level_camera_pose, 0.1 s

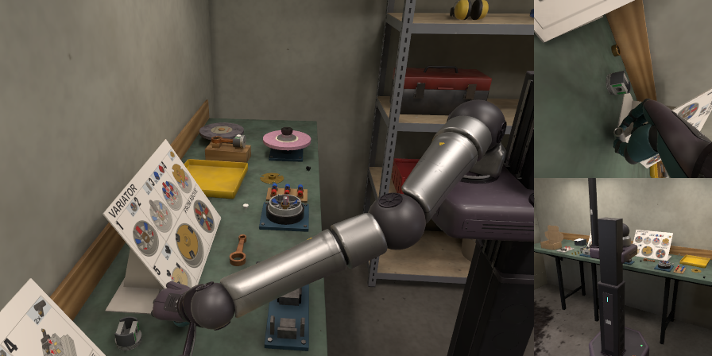R -190 681 694, 7 80 59, -96 -10 25, 7, tips 15 31 124, 16 62 125, 6 44 67, -10 40 59, -21 39 54. Base. Camera 709, 0 44 90, 100 0 0
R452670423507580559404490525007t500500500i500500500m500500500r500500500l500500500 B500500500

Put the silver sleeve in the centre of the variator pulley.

R462663425505580559403490522000t500503500i500497499m500500499r500501499l500501499
